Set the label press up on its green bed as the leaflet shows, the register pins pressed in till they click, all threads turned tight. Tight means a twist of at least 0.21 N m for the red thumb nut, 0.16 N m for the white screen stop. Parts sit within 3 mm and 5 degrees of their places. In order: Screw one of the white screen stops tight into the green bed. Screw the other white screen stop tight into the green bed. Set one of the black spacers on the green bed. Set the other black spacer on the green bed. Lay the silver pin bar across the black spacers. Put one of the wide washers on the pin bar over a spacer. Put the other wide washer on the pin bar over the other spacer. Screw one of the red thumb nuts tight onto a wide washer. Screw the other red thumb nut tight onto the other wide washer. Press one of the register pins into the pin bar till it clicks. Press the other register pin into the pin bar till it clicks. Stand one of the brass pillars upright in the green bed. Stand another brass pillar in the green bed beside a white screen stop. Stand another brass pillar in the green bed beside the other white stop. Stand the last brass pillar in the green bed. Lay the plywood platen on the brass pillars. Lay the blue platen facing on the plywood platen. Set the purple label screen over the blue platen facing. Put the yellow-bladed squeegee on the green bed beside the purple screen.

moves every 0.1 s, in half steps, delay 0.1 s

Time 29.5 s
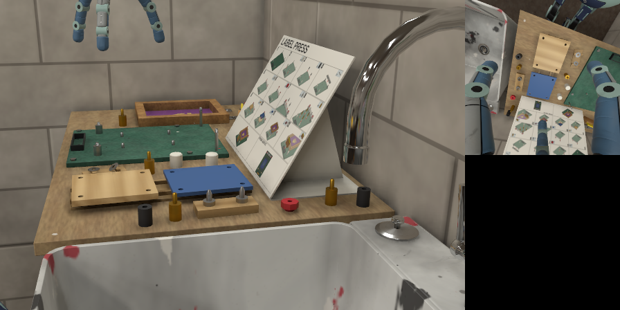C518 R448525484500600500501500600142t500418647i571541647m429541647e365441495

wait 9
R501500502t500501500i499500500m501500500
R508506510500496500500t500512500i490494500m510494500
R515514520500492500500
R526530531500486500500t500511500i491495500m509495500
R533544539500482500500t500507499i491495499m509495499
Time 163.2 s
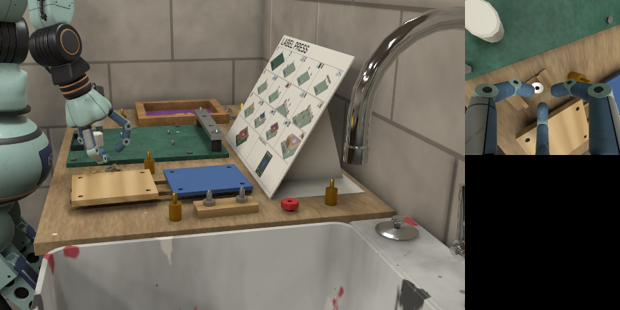C518 R434593523532593515578482440028t500478632i519511632m481511632e400455544

R500528500
R500516500
hold
Rt500499501m499500501
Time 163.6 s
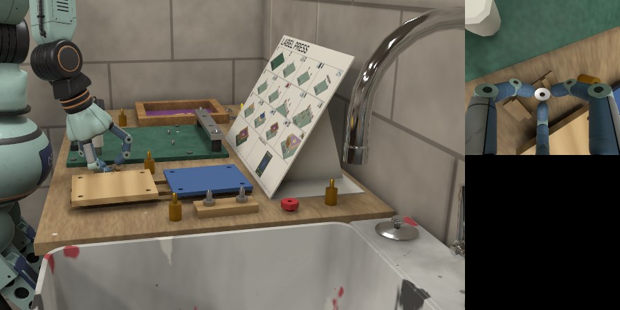C518 R434598523532593515578483440027t500479632i519511632m482511632e403458542

hold
Rt500504501i496498500m503498501
hold
R500502500m503497501
Rt500503500i496498500m503497500
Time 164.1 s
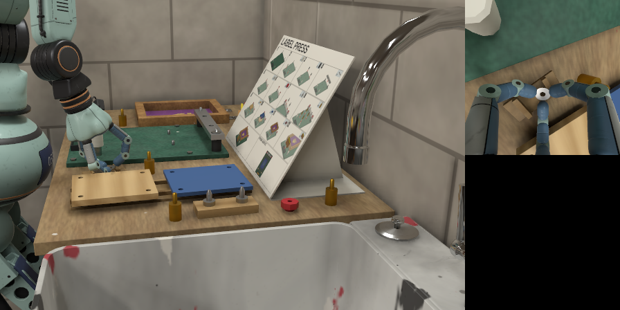C518 R434598523532593515578483440020t500483632i516509632m485510632e403458542

Rt500503500i496498500m504497500
Ri496498500
Rt500500499i498499499m502498499
Rt500502498i495497497m504497497
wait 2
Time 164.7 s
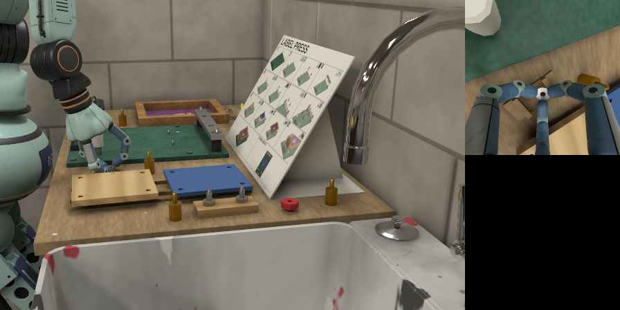C518 R434598523533593515578482440017t500483632i515508633m486508633e403458542

R501482502
R505460509498500501500
R516450533497500503500t500501499i497499498m503499498
R529450558498502507500
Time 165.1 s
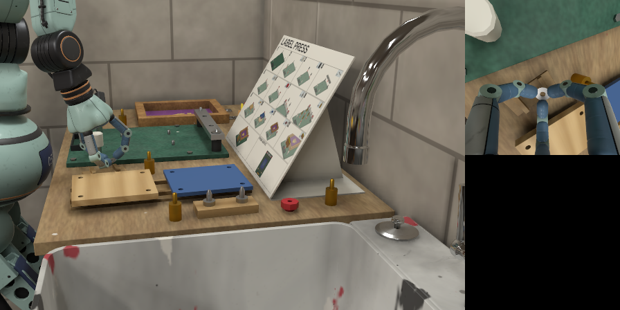C518 R435592525532594514578482440017t500483632i515508633m486508633e400455546

R540464579497502510500
R548480593497500510500t500502499
R553486602498500511500m503498498
R554488604498502511500i496498497
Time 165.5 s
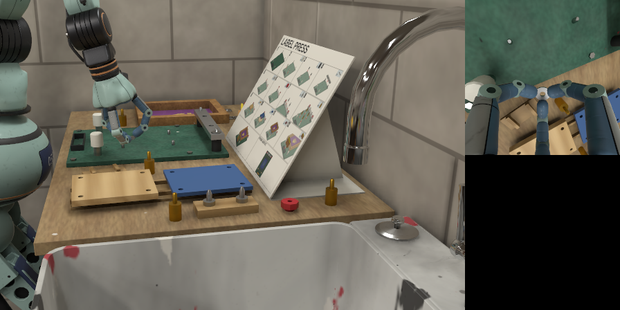C518 R445585546524596511579487440017t500483632i515508633m486508632e397449565

R554488606496502512500t500503498m504498497
R554488604497502510500
R554490604497502510500
R554490606498502511500
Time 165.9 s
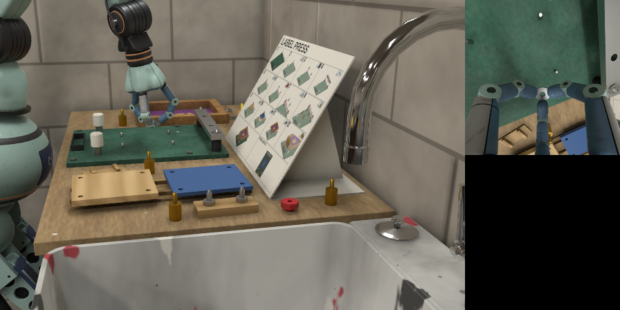C518 R455583566517598507579491440017t500483632i515508632m486508632e398448572

R554490606498502511500
R554490604498502511500
R555490603496502512500
R554492604496502512500
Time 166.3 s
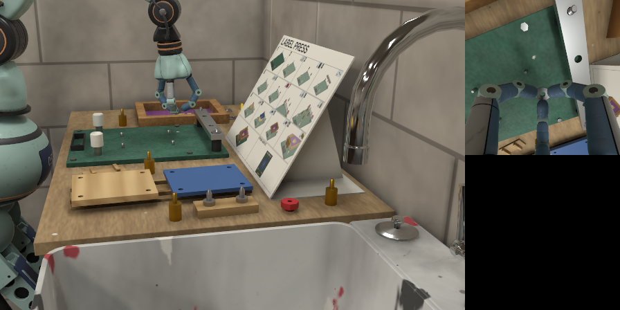C518 R468581592507600503579496439017t500483632i515508632m486508632e406453583

R549494597497502510500t500501499i497498498m502498499
R542498585499500509500t500502499
R531506559500500506500i496498498m503498498
R520514538499500504500i497498498
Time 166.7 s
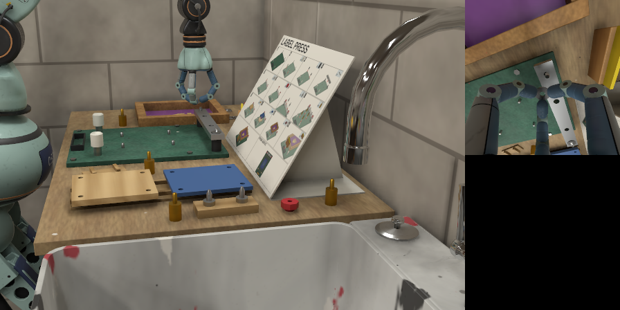C518 R476580610500600500579500438017t500483632i515508632m486508632e415459591

R508512516t500502499m502499498
R502504506
R500500500m502499499
hold
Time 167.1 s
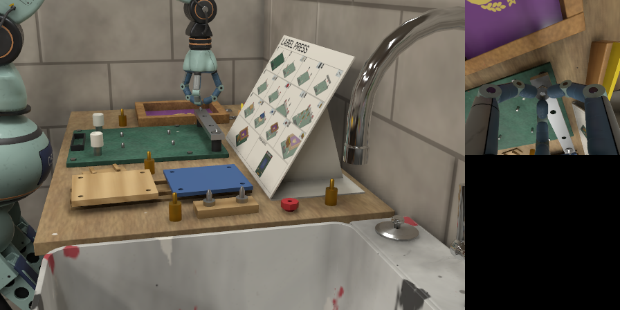C518 R477582612499600500579501438018t500483632i515508632m486508632e417461592

hold
R501504497
R501508497
R502508499
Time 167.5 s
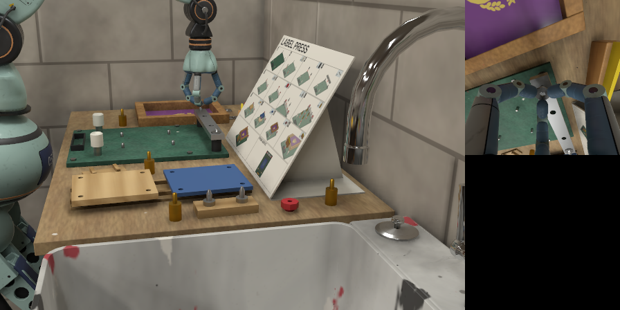C518 R478583612499600500579501438017t500483632i515508632m486508632e417462592

R500506500m503498498
R500508500
R500510500
R500512500
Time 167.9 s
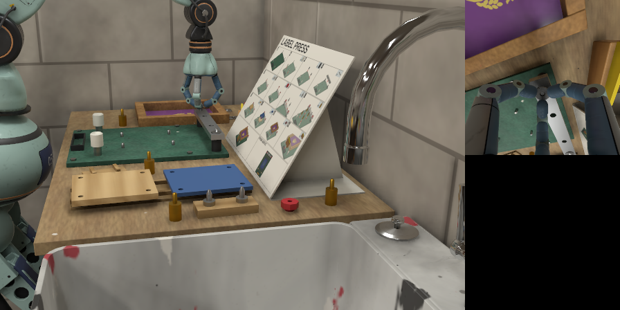C518 R478584612499600500579501438017t500483632i515508632m486508632e418462592

R500514500m502499499
R500510500
hold
hold
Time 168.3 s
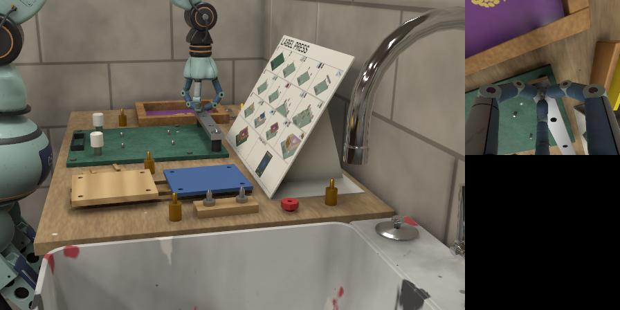C518 R478586612499600500579501438018t500483632i515508632m486508632e419463592

Rt500501499i499499499m501499499
R500500500t500499500i499500500m500499500
R500498500t500498500i502501500m498501500
R500494500t500495500i504502500m496502500
R502480506500496500500t500496500m496503500
R507466513502486499500i503502500
R518470532501464497500m498502500
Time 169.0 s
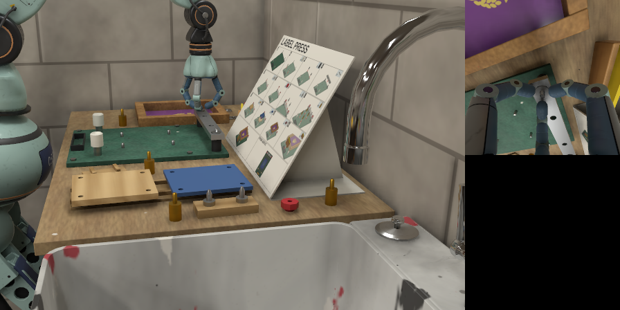C518 R478583613499600500580501441025t500478632i518510632m482510632e417462592

R526484550501446497500
R524500549501452497500
R516510533501468497500
R508508516502482499500
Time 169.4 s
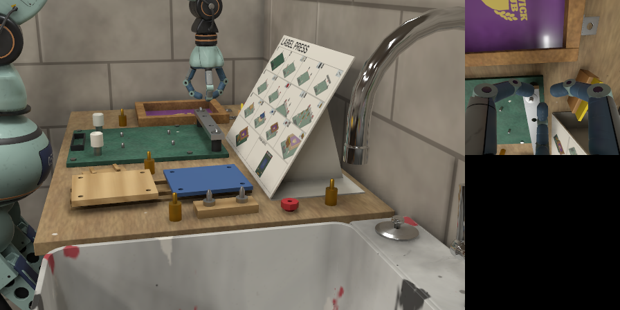C518 R482580621501600501594499467028t500478632i519511632m481511632e419464595

hold
hold
hold
Rt500498503i502502503m498501503
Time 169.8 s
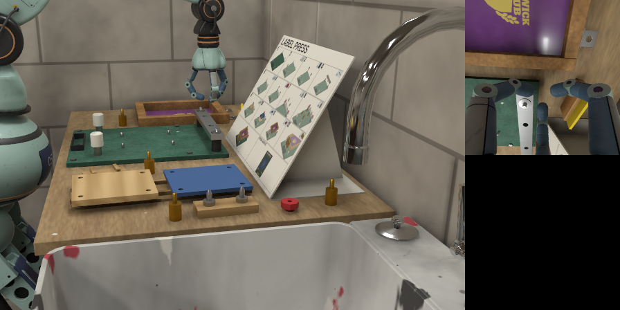C518 R483581623501600502597499475028t500478632i519511632m481511632e420465596

Rt500485511i513508511m487507511
Rt500465516i532519516m468518516
Rt500451512i545526512m455526512
Rt500456504i541523504m460523504
Rt500472498
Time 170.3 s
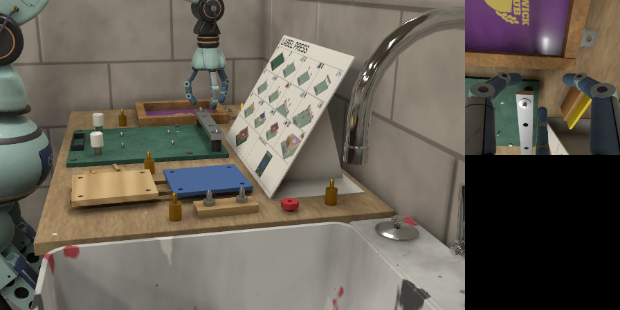C518 R483581623501600502597499475090t500446649i546527649m454526649e420465596

hold
hold
hold
R499494509499494498500t500512500i490494500m510495500
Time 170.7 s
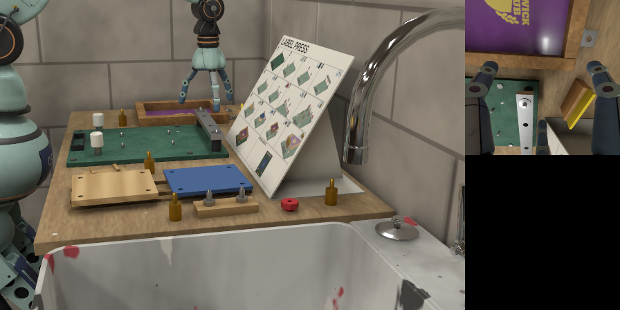C518 R483581623501600502597499475142t500418647i571541647m430540647e420465596

R497490520499484498500t500514500
R494494536499472498500i491495499m509495499
R493500551501462497500t500507499i492496499m508495499
R498504562501450497500t500505500i491495500m509495500
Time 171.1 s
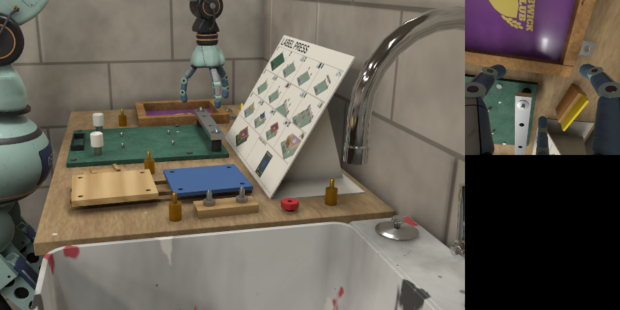C518 R483580628502600502599498486123t500431647i561535647m440535647e419464598

R507508568501440497500t500505500i490494500m510494500
R519510567501436496500t500505500i490494500m510494500
R527510565500432494500t500507500i490495500m510494500
R535508562502432493500t500508500i490494500m510494500
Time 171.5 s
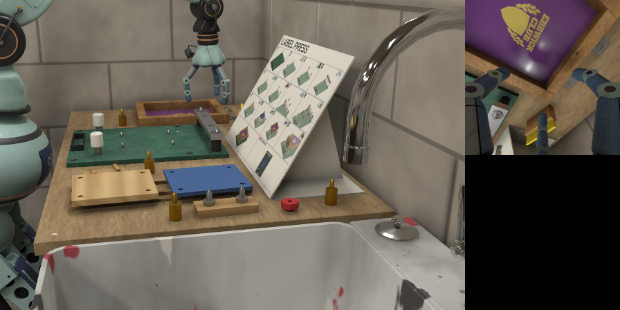C518 R485582644504600503593495535100t500438647i549528647m452528647e422470606

R538508561502434493500t500508500i490494500m510494500
R541510558500434494500t500508500i490494500m510494500
R543510557499432492500t500508500i490494500m510494500
R544510559499432492500t500508500i489494500m511494500
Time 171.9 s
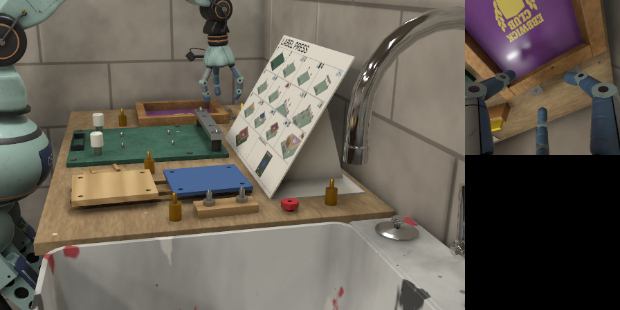C518 R493584657506600506564492577076t500448647i538522647m463521647e427480613

R544508559499432490500t500511500i490494500m510495500
R543510557497434491500t500512500i495497500m505497500
R543510557497434491500t500512500i496498500m503498500
R543510557497436491500t500508500i499499500
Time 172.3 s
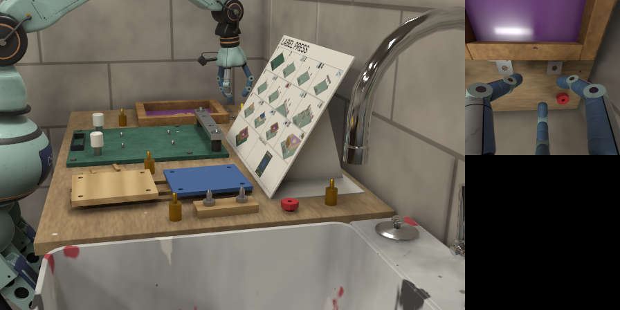C518 R502585668508599508523491597054t500459647i528516647m472516647e431489618

R539510552499440490500t500502499i493496498m506496498
R534512543499448492500t500504500i499500500m501499500
R527512535498458494500t500503499i496498499m503498499
R520512527498470494500t500506499i495497498m505497498
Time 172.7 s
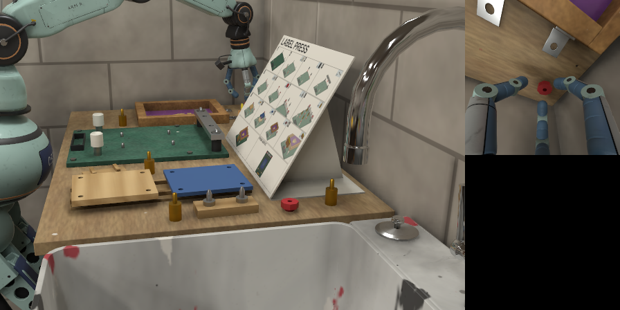C518 R510588680510599510478493597044t500466646i524514646m476514646e435505624

R514512516501482496500t500501500i500500499m501500500
R507508508501492497500t500501501i503502501m497502501
hold
hold
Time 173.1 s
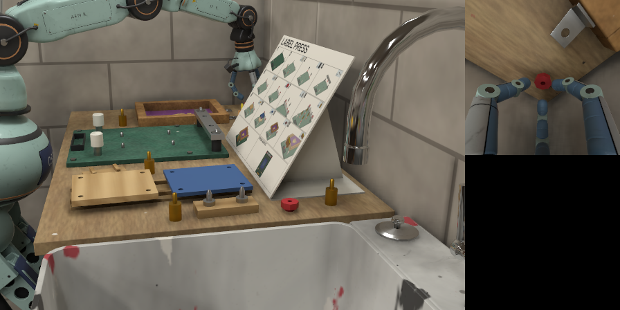C518 R513590684511599511462494593041t500470646i524514646m476514646e436514627

hold
R499512498
R497524497
R497528497
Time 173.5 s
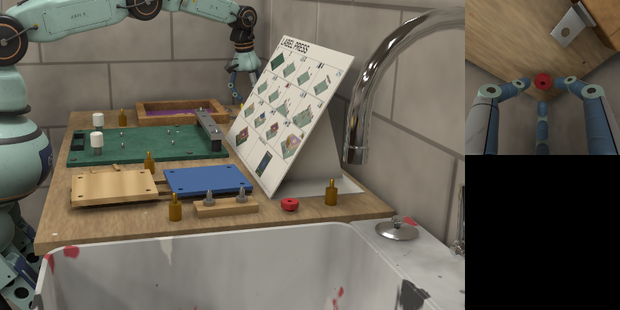C518 R513591684511599511463494593044t500470647i526515647m474515647e436514627

R499522498
R500514500
hold
hold
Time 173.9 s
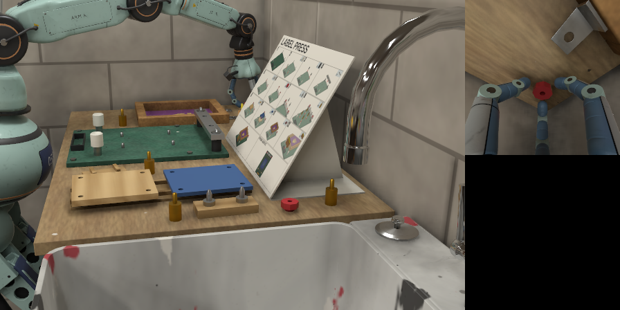C518 R513596683511599511463494593044t500470647i526515647m474515647e437515627

Rt500505500i496498500m504498500
hold
Rt500505500i496498500m504498500
Rt500505500i496497500m504497500
Rt500505500i496497500m504497500
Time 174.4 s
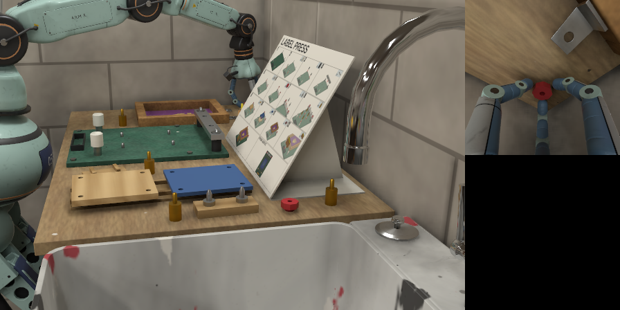C518 R513596683511599511463494593035t500475647i522513647m478513647e437515627

Rt500505500i496497500m504497500
Rt500505500i496498500m505498500
Rt500503498i496498498m504498498
Rt500508496i490494495m510494495
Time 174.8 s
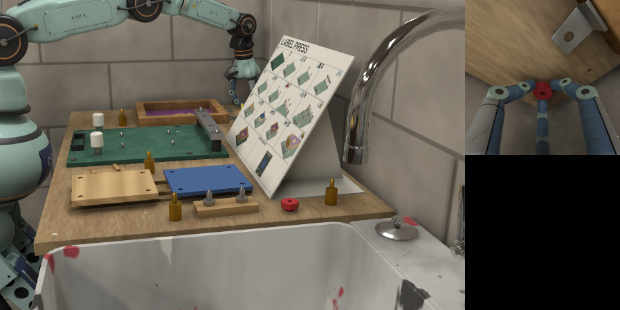C518 R513596683511599511463494593028t500479647i520511647m480511647e437515627

Rt500512494i484491491m516490491
R499498498t500513494i484491491
R494484489500496500500
R490470478498492501500
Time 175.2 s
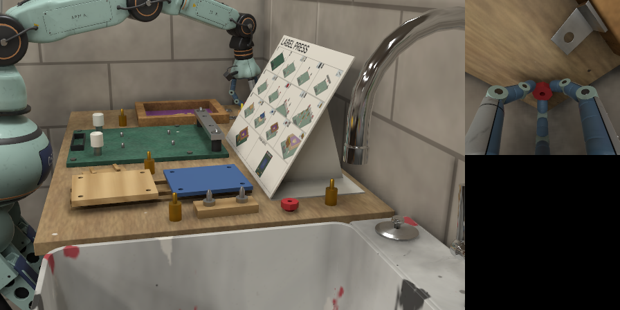C518 R512595683511599511462494592025t500480646i518511646m482510646e437515627

R476466451498482501500i486491493
R462470422498472501500
R451470403498466501500
R446472396499464503500
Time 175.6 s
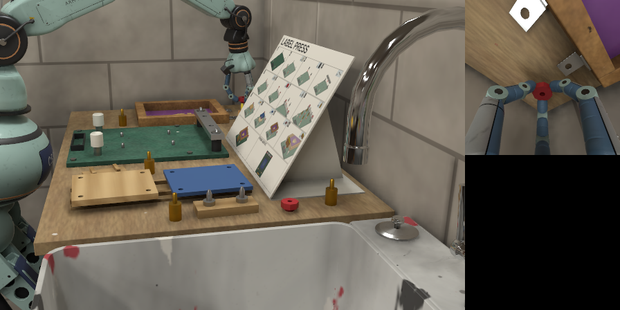C518 R507588670510599512448495585025t500480646i518511646m482510646e434497620

R446474394499464503500
R448474393499462503500
R448474393499462503500
R448474393499462503500
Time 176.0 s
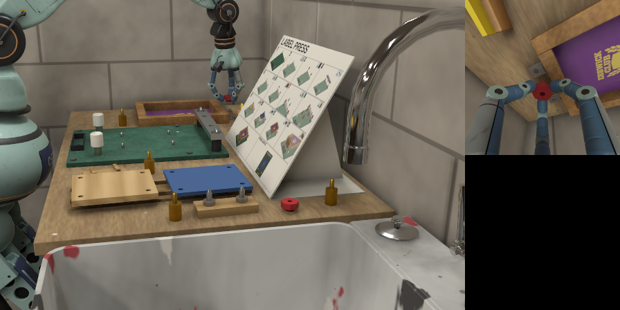C518 R494582644506599514424495565025t500480646i518511646m482510646e425472603

R448474395499462503500
R450476399499464503500
R450478401501466502500i486490493
R456484412501468502500
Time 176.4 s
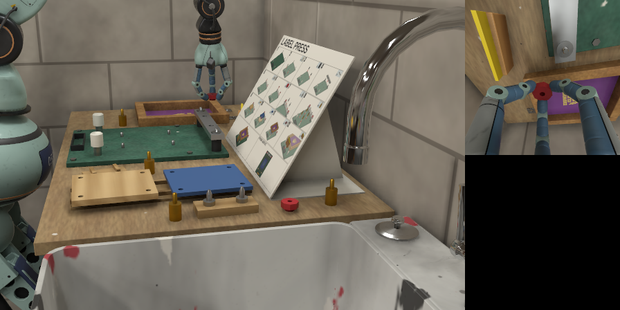C518 R484577624502599516411495545025t500480646i518511646m482510646e419463594

R469496437498476501500
R483508464498486501500
R492508484
hold
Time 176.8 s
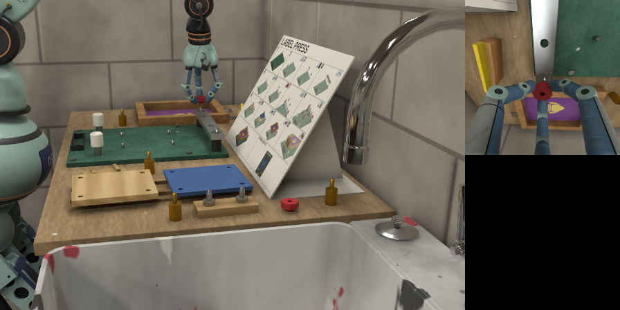C518 R478577612500599516405495531025t500480646i518510646m482510646e414458587

hold
hold
R501508502496500501500
R501514502496500499500
R501512502
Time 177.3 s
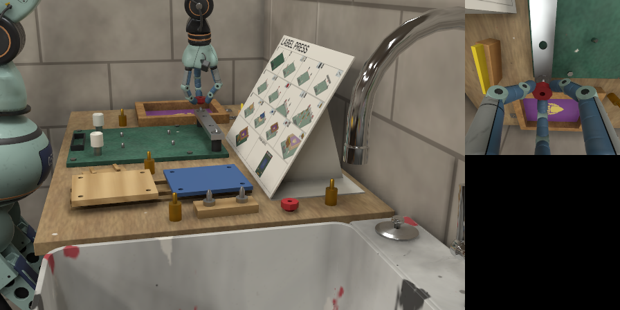C518 R478577612499599515405495531025t500480646i518510646m482510646e414459588

R500508500498500501500
R500508500
R500510500
R500508500
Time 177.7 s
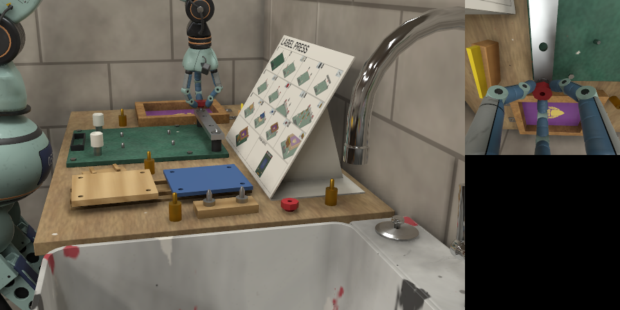C518 R478580612499599513405495531025t500480646i518510646m482510646e416460588

hold
Ri487489492m514490492
hold
R500502500500508500500
R500502500500548500500
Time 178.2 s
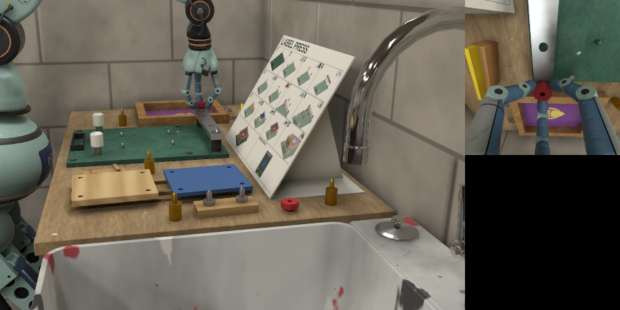C518 R478580612500599513405495532025t500480646i518510646m482510646e416460588

R500504500500592500500
R497504499500612500500
R497504499500616500500i485491493m513489493
R498504501500618500500
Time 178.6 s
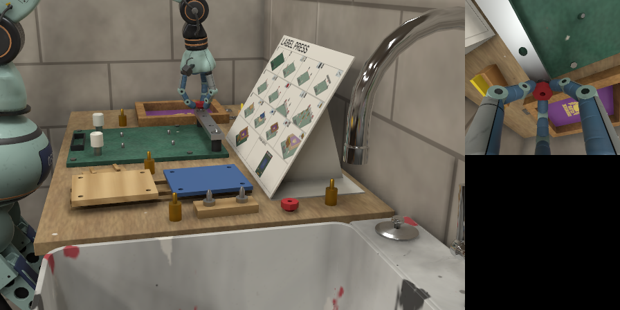C518 R478580612507599511436495577025t500480646i519509646m482511646e413458589

R498502501500616500500
R500504500500618500500
R501504502500618500500
R501502502500618500500
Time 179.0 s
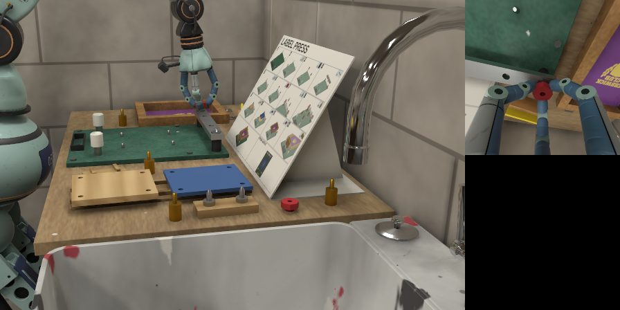C518 R478581612513599502518495598025t500480646i519510646m482511646e412457591

R501504502500618500500
R501504502500618500500
R502504499500616500500
R502504499500616500500
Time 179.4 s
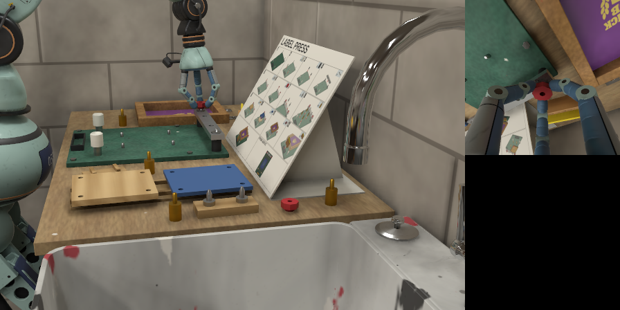C518 R478581612510599492587496548025t500480646i518510646m482510646e413459594

R502502499500618500500
R502504499500618500500
R502504499500616500500m512489493
R502504499498618501500
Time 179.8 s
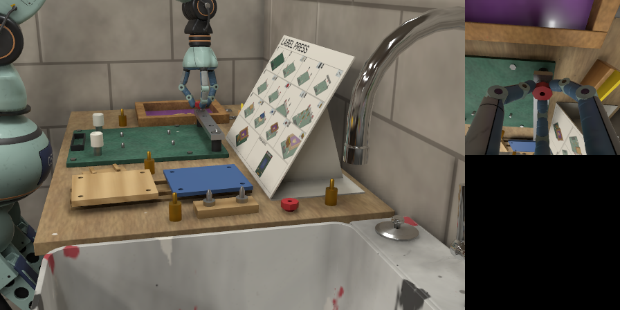C518 R478581612498599488589496454025t500480646i518510646m482510646e418463595

R502504499498618501500
R501504497500618500500
R501504497500616500500
R501504497500616500500
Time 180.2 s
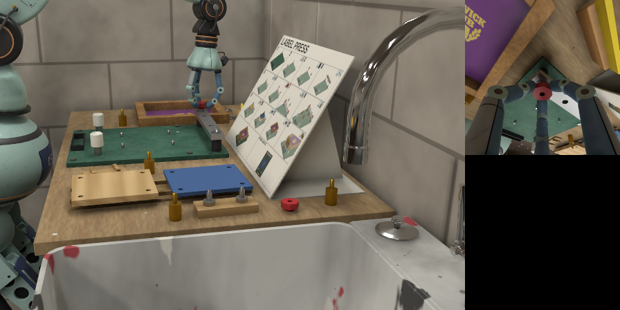C518 R478581612489599493522496403025t500480646i518510646m482510646e421465594

R501504497500618500500
R499504498500616500500
R499504498500616500500
R499504498500616500500
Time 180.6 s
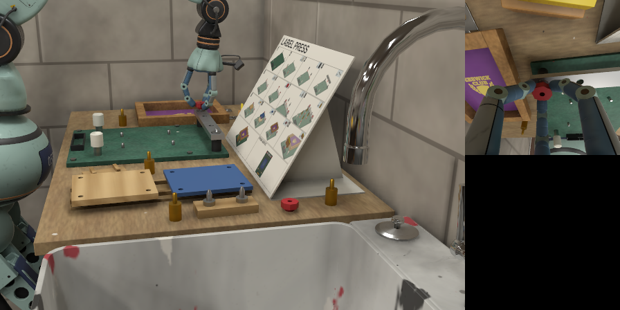C518 R478581612487599503448496415025t500480646i518510646m481510646e421464591

R499502498500608500500
R499502498500570500500
hold
hold
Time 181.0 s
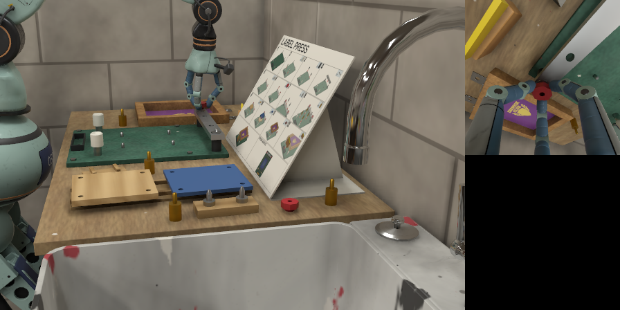C518 R478581612493599511404496472025t500480646i518510646m481510646e419462589

hold
R500504500500502500500t500507497i493495497m507495497
R500504500500504500500t500501500i499500500m501500500
Rt500498500i502501500m498501500
